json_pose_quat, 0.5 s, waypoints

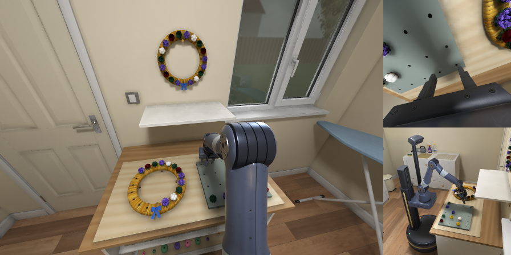R 583 -58 119, 33 -6 -94, 18 98 0, 54. Base. Head -10 30. Camera 30 138 691, 85 -15 -50, -17 -98 0
{"arm": {"position": [0.583, -0.058, 0.119], "rotation": [0.170, 0.090, 0.981, -0.014], "gripper": 0.054}, "base": [0.000, 0.000, 0.000], "head": [-0.175, 0.524]}

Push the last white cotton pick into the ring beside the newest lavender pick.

{"arm": {"position": [0.561, -0.243, 0.108], "rotation": [0.172, 0.036, 0.984, -0.003]}}
